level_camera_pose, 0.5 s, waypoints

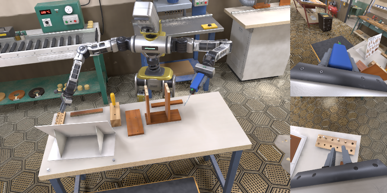R -687 1107 1308, -49 83 -28, -50 0 87, 20. L 239 789 1101, -55 40 -73, -80 -1 60, 42. Base. Camera 1194, -4 62 79, 100 7 0
R328777577451583472450500587020 L560697525445540427420499560042 B500500500

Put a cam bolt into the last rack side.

R318781572 L560697525445540427420499560032
